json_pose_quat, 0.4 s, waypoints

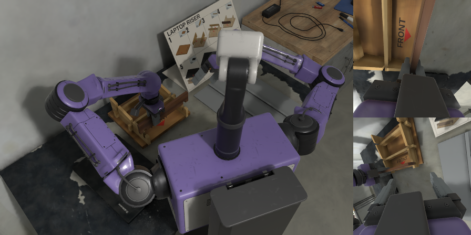R 486 -114 213, 14 53 -84, 28 -83 -48, 94. L 442 114 112, -1 0 -100, -91 -41 1, 16. Base. Camera -364 242 1113, 61 -17 -77, -31 -95 -4
{"right": {"position": [0.486, -0.114, 0.213], "rotation": [0.266, -0.951, -0.117, -0.107], "gripper": 0.094}, "left": {"position": [0.442, 0.114, 0.112], "rotation": [0.004, 0.838, -0.545, -0.002], "gripper": 0.016}, "base": [0.000, 0.000, 0.000]}

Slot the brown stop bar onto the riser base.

{"left": {"position": [0.442, 0.114, 0.099], "rotation": [0.002, 0.838, -0.546, -0.001], "gripper": 0.000}}
